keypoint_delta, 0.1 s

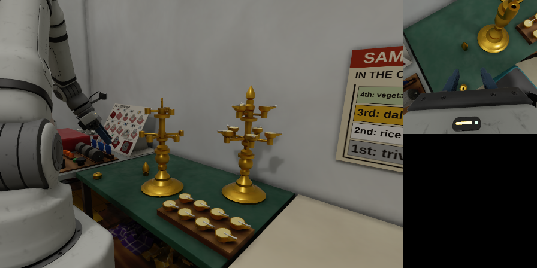R -357 197 819, 51 84 20, 37 -1 -93, 50. Camera 369, 1 20 98, 100 -3 0

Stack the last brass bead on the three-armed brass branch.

R465547505508491507511491508
